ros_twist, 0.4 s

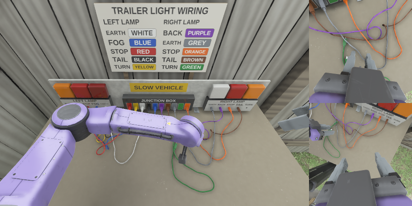R 375 -407 303, 32 21 -93, 54 -84 -1, 80. L 434 -152 87, 40 -25 -88, -53 -85 1, 30. Base. Head 0 46. Camera 130 0 623, 69 1 -72, 1 -100 0

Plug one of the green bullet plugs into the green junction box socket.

right_twist: {linear: {x: 0.000, y: 0.000, z: 0.000}, angular: {x: 0.00, y: 0.00, z: 0.00}}
right_gripper: {position: 0.080}
left_twist: {linear: {x: 0.089, y: 0.056, z: -0.029}, angular: {x: -0.02, y: -0.06, z: 0.06}}
left_gripper: {position: 0.030}
cmd_vel: {linear: {x: 0.000, y: 0.000}, angular: {z: 0.000}}
head: {pan: 0.00, tilt: 0.00}
